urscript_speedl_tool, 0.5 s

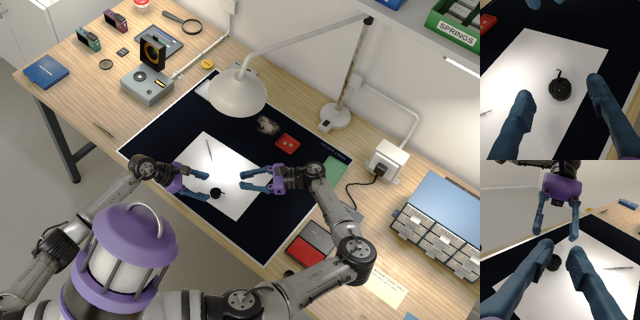R 85 1278 763, -98 21 4, 4 0 100, 17. L -40 1325 765, 83 56 5, 6 0 -100, 60. Camera 2169, 5 84 55, 100 -6 0

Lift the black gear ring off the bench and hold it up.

speedl(in_tool([0.001, 0.000, 0.000, 0.00, 0.00, 0.00]), a=5) # right
rq_move(213) # right
speedl(in_tool([0.009, -0.003, 0.019, 0.04, 0.00, -0.03]), a=5) # left
rq_move(112) # left
